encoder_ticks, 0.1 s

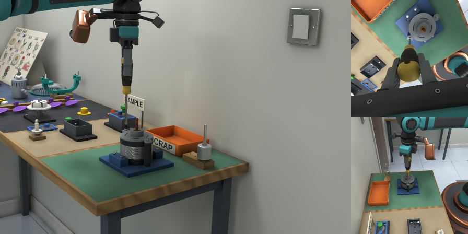R joints 4 3 82 0 95 -140, 683 -51 252, 0 0 -100, -70 -71 0, 32. Camera -278 -803 442, 83 51 -25, 53 -85 4
2093,2077,2977,2043,3131,459,32

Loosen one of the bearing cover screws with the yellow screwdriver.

2093,2079,2978,2045,3132,458,22
